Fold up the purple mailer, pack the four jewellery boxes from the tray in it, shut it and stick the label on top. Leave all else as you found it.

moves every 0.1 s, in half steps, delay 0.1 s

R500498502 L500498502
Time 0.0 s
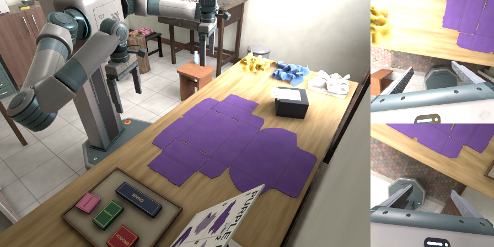C539 R442629440500600500465500406128e387598387 L522623517500600500465500406128e521590595

R500494502 L498494502
R500484502e502488500 L498484502e500486498
R498468502e502472500 L498468502e500470500
R497450504e504456501 L499450504e500456498
R497438504e506448501 L499438504e500446498
R499434504e508444502 L499436504e500442498
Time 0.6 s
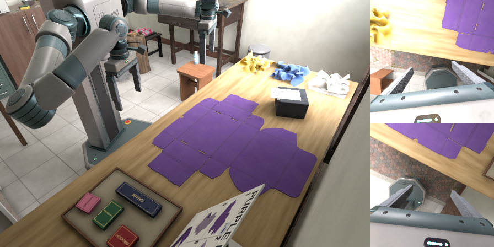C539 R442623440500600500465500406128e387592387 L522616517500600500465500406128e521584594

R500434502e506444501 L498436502e500440498
R500438502e504444501 L498440502e500442498
R500440502e504446501 L498440502e500444498
R500446502e502448500 L500446502e500448498
R497446504e502450500 L499446504e500450498
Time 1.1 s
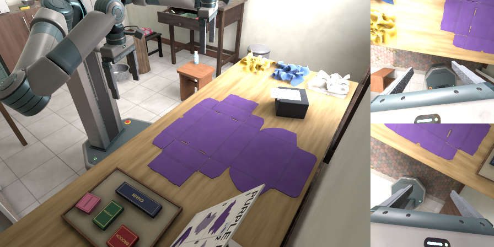C539 R442612440500600500465500406128e387580387 L522606517500600500465500406128e522572594

R497450504e502454500 L499452504e500454500
R497452504e502456500 L499452504e500456500
R500454502e502458502 L500454502e500458498
R500450502e502454502 L498450502e498452498
R500450502e500450502 L498452502e498450500
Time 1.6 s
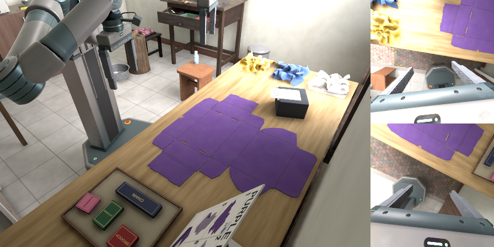C539 R442602440500600500465500406128e387571387 L522596517500600500465500406128e521563594

R499460504e498456502 L497460504e500456502
R497474504
hold
L500494502
R500496502
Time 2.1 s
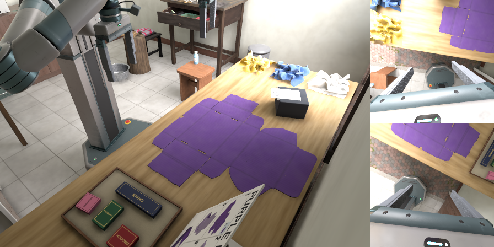C539 R442597440500600500465500407128e386565387 L522591517500600500465500406128e521558595

hold
hold
hold
B500499500
B500492498
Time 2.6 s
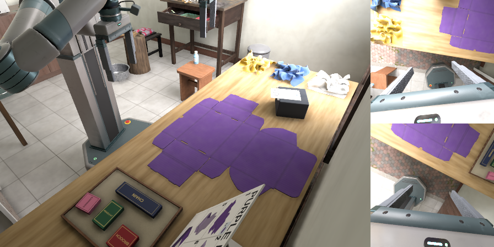C539 R442596440500600500465500406128e386565387 L522590517500600500465500406128e521557595

B501479494
B502465491
B502453488
B502445486
B502442485
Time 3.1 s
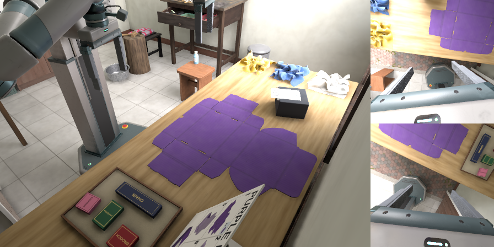C539 R430597415500600500461500408128e374565368 L513590489500600500461500408128e516557570

B502444486
B502451487
B502462489
B501475493
hold
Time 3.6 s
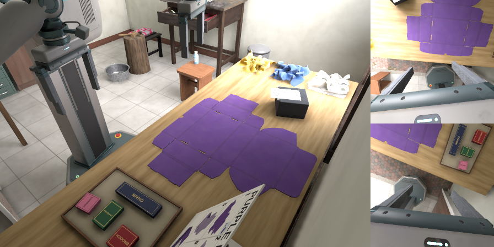C539 R418597394500600501457501410128e359565346 L503590464500600501457501410128e509557543

hold
hold
hold
hold
hold
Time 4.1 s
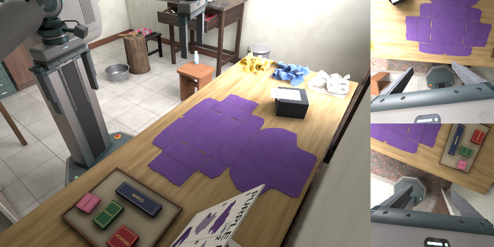C539 R418596395500600500457500410128e358565346 L504590465500600500457500410128e509557542

hold
hold
hold
hold
hold
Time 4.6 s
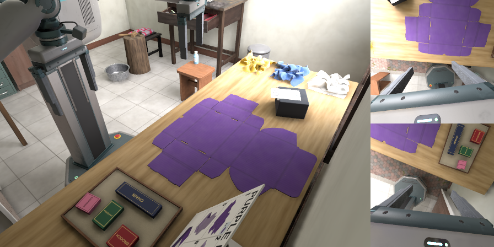C539 R418596394500600500457500410128e359565346 L504590465500600500457500410128e509557542

hold
hold
hold
R527510497498502498500e510494500 L520514500498502498500e506484511
R557524489495504493489e521486498 L544530496495504493489e505468525
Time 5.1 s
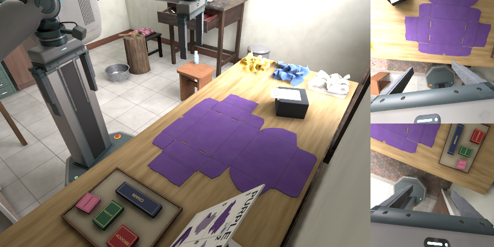C539 R419597394500600500457500410128e359565346 L504591465500600500457500410128e509557542

R594540479494508491500e535474499 L573550492494508491500e512454541
R621552472492510486473e547470499 L594562489490510486475e509452538
R637558465491510484500e562488506 L609570486490512486500e504474533
R646562463489510484482e571510512 L615574485489512484481e502502521
R648562461489512482500 L615576483489512484500e498526512
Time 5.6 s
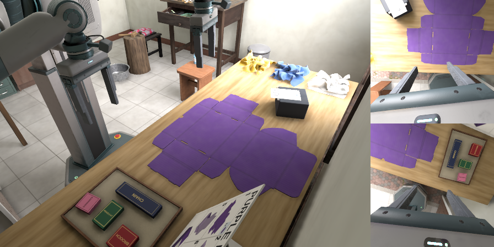C539 R441607388507600495452499412081e368562346 L522603462508600495451499413079e511550549

R648564463489512482481 L615578483489512482482e497534506
R648564463489512482500 L615578485489512482500
R648564463487512481482 L615576485487512481481
R648562463487512481500 L615576485489512482500
R648562463487512481482 L613576483489512482481
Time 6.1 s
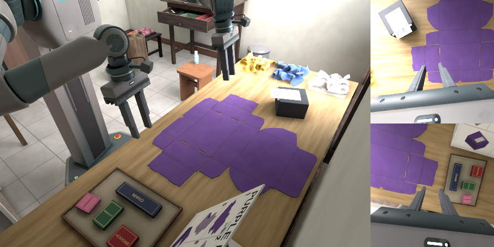C539 R471620380517598488444499417044e384569352 L544618458517598487444499417042e510557549

R648564463489510482500 L609578482489512484500
R643568464489510484483 L605582481489510484484
R629578464490508486500 L594590479490508486500
R613588465492508486492 L579596479492506488495
R584594467 L559592477e479542437
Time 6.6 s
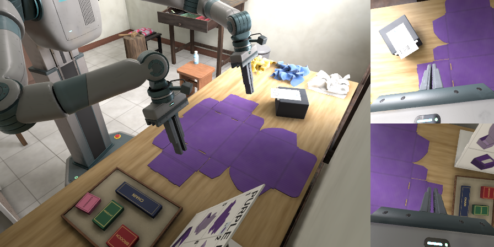C539 R498635373524595481439500421000e400576360 L565636454525595480439499421000e508566543

R556588472495502493500 L541582479
R530562481 L523554486
hold
R504510499
L498500502500500498500
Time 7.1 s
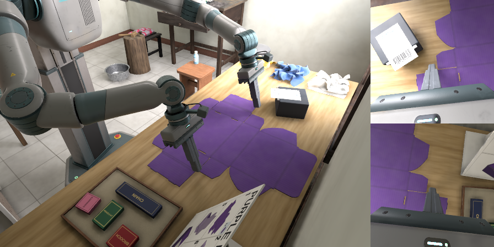C539 R505646369526594479438500421000e404581364 L570646451526594479438499421000e505571536

hold
hold
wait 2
R499496504
L497494504
R497496504
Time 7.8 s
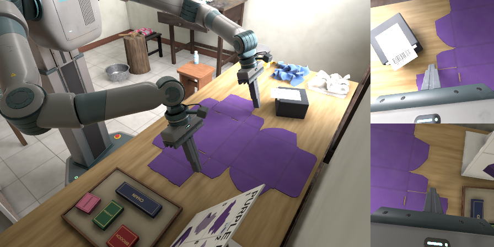C539 R505647369527594479438500421000e404581365 L570647451527594479438500422000e505571536

R497496504 L497496504
hold
hold
hold
R498510502 L497510504
R497524504 L497524504
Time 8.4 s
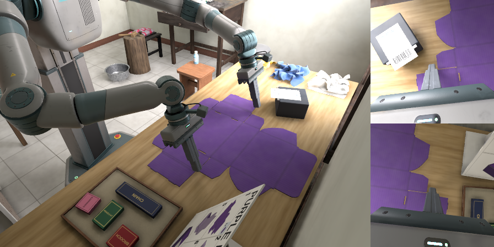C539 R505646369527594479438500421000e404581365 L570646451527594479438500421000e505571536

R497534504 L497534504
R497534504 L497534504
R495526507 L493526505
R488516512 L486516511
R475506522 L475506524
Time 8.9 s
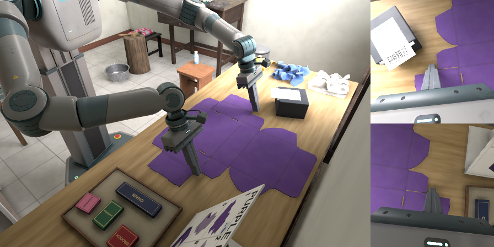C539 R505652370527594479438500421000e403584366 L570653451527594479438500422000e504574536

R463502534 L461500535
R445500551 L445500551
R433498564e465520491 L433500564
R423498571 L423500573e507506603
R421498574 L418498576
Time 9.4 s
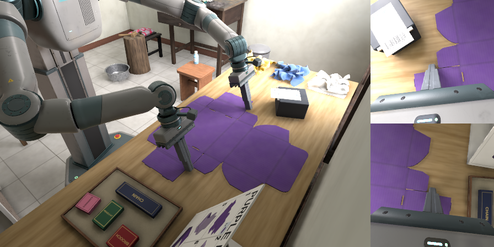C539 R496653378527594478438500421000e397586363 L561653459528594479438500421000e506576552

R419498574 L418498576
R418500576 L418498576
R421498574 L418498576
R421500574 L418500576
R430498566 L428498568e490500573
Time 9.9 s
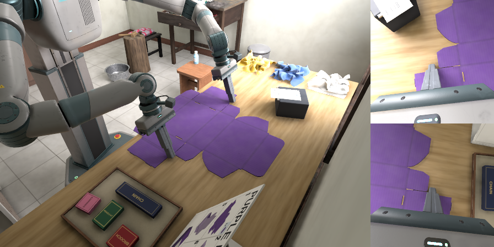C539 R480653392527594478438500421000e389590362 L545653474528594479438500421000e505577572

R440498556 L438498555e491498559
R460500537 L460498537
R478500518
L490500508
hold
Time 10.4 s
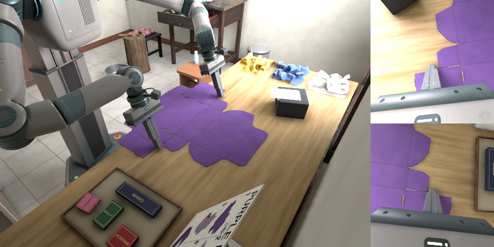C539 R471653401527594479438500421000e387591362 L536653483527594479438500421000e504577581

hold
hold
hold
R502482498 L502482498
R507468497 L503470496500504498500
R515458495505502495500 L489466492498526487500
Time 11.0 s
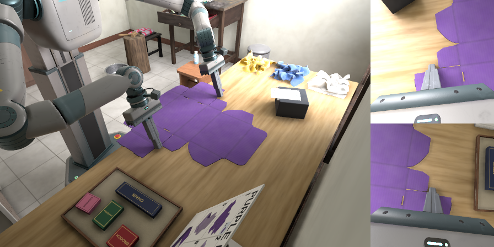C539 R471652401527594479438500421000e388591362 L536652483527594479438500422000e504576581

R523460496512504490500 L473474493496550477500
R534458494521506484500 L457482492496568467500
R544452494527506479500 L451486493495576462500e487492557
R552448494531506475500 L447488492495580460500e487488557
R557448491531506475500 L447490492495582460500
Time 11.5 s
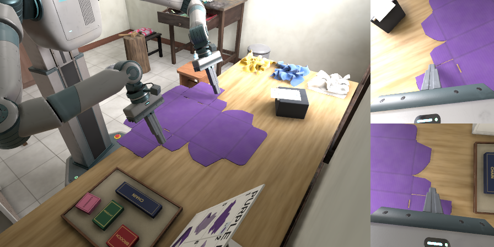C539 R479643400536593490436517425000e384587359 L529648481534587464413514454000e502574589

R559450489532506473500 L445488491495582460500
R560452485529504475500 L441488491495582460514
R559458481529502475500 L436486494494578458507
R562464475527502477500 L431486497495574454500
R563472471527500477500 L422486501494564444500
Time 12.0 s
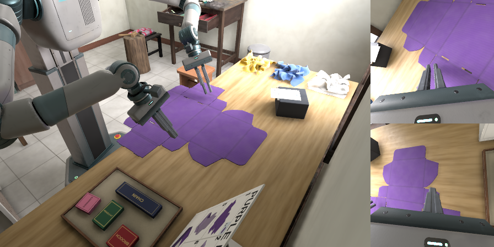C539 R489635397549587506439539432000e380586357 L519646480532577445407537499004e499573600

R565476470527498477500 L414484504492556435509
R563480467525498476500 L405480506489550429500
R564480465525498478500 L399476507486546424507
R564482463523498478500 L392476512484540426500e435572555
R566484464523498478500 L382476518481534431509e426574557
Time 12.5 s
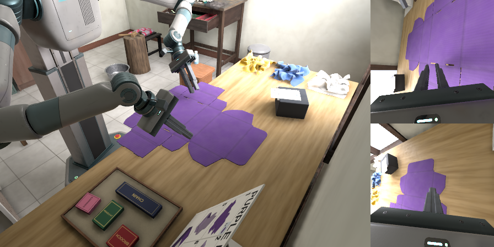C539 R502631391561576521447559440000e379587357 L502643481539558428439574527020e489583611

R564490465522498480500 L370478528477526441500e413576561
R563494467520498479500 L359482536473518450511e400580562
R558506472518498483500 L355492544469512457500e393578561
R554516476515498485500 L356504550469508461504e390576554
R553526480513498486500 L369520548468508465500e396570541
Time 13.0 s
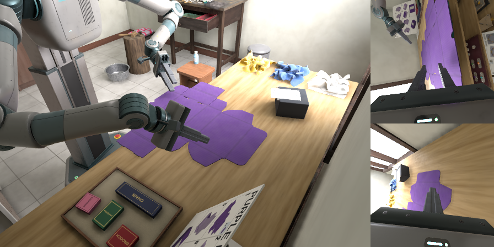C539 R516631384570563534457575449000e384591361 L474640488544527414478596519044e470598622

R552534482511498486500 L384538543468506465500e410566525
R548534485509498487500 L412556532471506470500
R541532488506498489500 L439566519477504473500
R526522491 L476558495
R513514494503500496500 L514542472492502490500
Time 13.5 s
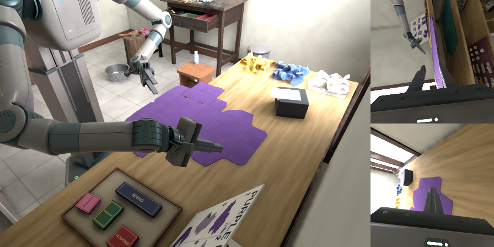C539 R525637381574556539464580453000e391597367 L458649494544504410497600502044e457610624

L558522442497500495500
R500500500 L593510416498496498494e541524433
L617502398e552522418
L627498390500494500488e556520411
L598498415
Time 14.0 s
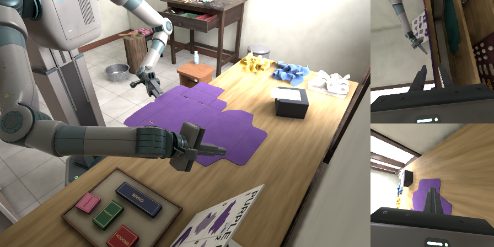C539 R526638380574555539464581454000e392598368 L472654480545499411500600499030e463616611

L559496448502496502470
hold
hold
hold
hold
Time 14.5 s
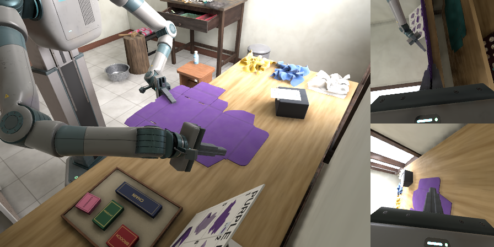C539 R526638380574555539464581454000e392597368 L482653471547500412500600500003e466617606

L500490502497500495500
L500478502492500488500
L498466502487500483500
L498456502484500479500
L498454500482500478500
